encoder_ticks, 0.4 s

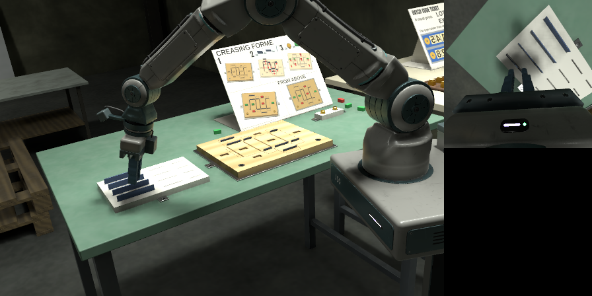R joints -6 42 -25 89 25 39 -13, 672 -123 70, 24 -7 -97, -27 -96 0, 16. Torso joints 519. Base. Camera 554 857 517, -10 -92 -38, -98 15 -10
1981,2530,1762,3062,2332,2491,1897,16,519,0,0,2048

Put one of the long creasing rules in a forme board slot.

2047,2561,1826,2986,2290,2592,1739,16,519,0,0,2048
